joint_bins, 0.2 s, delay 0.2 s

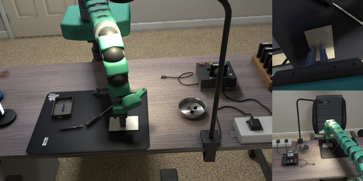R joints -11 31 -1 -3 0 32 -77, 780 169 24, 0 0 -100, -100 0 0, 12. Torso joints 268. Camera 1578 265 804, -78 -4 -62, 0 100 -6

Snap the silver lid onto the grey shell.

127 125 128 133 128 125 128 214 127
